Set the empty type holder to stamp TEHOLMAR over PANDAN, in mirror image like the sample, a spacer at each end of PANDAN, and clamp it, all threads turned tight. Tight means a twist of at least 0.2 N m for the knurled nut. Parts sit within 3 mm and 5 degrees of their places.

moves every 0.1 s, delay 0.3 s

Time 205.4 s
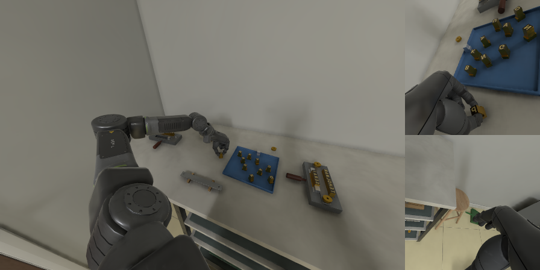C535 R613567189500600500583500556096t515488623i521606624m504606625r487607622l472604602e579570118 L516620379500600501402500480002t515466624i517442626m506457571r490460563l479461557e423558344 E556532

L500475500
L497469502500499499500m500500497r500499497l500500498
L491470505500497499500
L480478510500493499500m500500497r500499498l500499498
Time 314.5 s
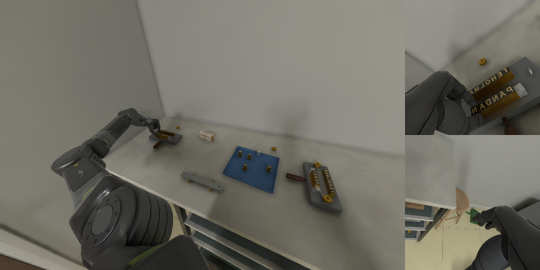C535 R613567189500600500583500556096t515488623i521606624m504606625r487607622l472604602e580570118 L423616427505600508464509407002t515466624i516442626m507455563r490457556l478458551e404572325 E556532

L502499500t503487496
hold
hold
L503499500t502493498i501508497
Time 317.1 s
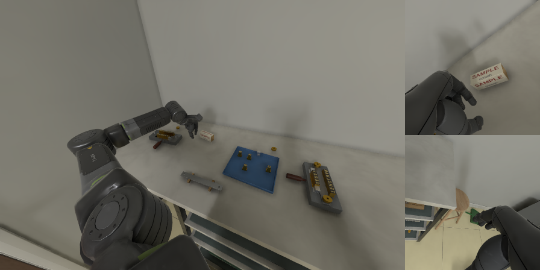C535 R613567189500600500583500556096t515488623i521606624m504606625r487607622l472604602e579570118 L487609405502600503461504408010t515471624i515435625m506457574r490460566l478460559e413564335 E556532

L562500480499501500500
L562500480
L561499480499501501500e548487524
L562499479e551486521
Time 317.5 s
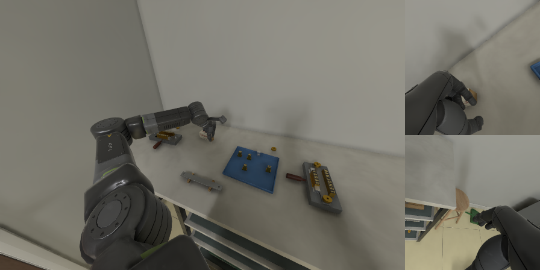C535 R613567189500600500583500556096t515488623i521606624m504606625r487607622l472604602e579570118 L511609397502600502460502408010t515471624i515435625m506457574r490460566l479461559e426559346 E556532

L561498480e555486518
L561500480e558490514
L559501481499501500500e558492510
L554504482499501500500e554494506
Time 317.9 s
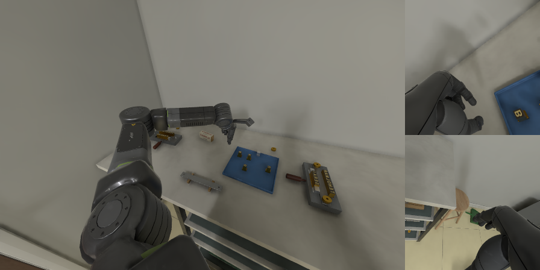C535 R613568189500600500583500556096t515488623i521606624m504606625r487607622l472604602e579571118 L535609388501600501460501408010t515471624i515435625m506457574r490460566l479461559e447555354 E556532

L546507484e546495502
L532506489e533498500
L519503494e519501500
L506504497e508502500
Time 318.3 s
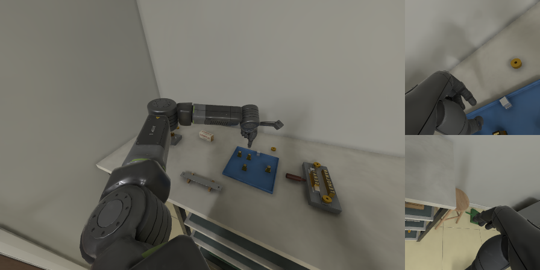C535 R613568189500600500583500556096t515488623i521606624m504606625r487607622l472604602e579571118 L556611381500600500459500409010t515471624i515435625m506457574r490460566l479461559e467552357 E555532

Le502501500
hold
hold
hold
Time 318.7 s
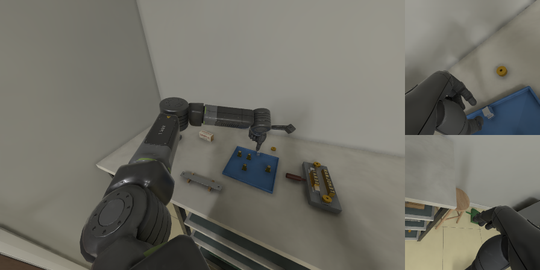C535 R613568189500600500583500556096t515488623i521606624m504606625r487607622l472604602e579571118 L562612380500600500459500409010t515471624i515435625m506457574r490460566l479461559e472552357 E555532

L501503500500498500500e503506501
L502508500500496500500
L503512499500494501500
L503510499500494500500
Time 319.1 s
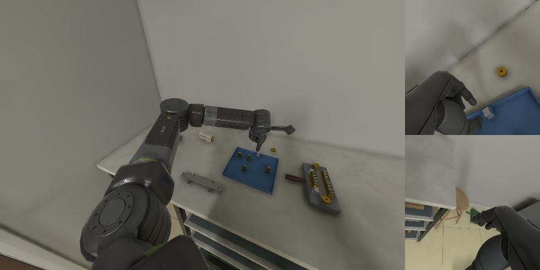C535 R613568189500600500583500556096t515488623i521606624m504606625r487607622l472604602e579571118 L562613380500600500460500408010t515471624i515435625m506457574r490460566l479461559e473553357 E556532

L502513498500496500500
L500513499500498500500
L499509500
L499506501
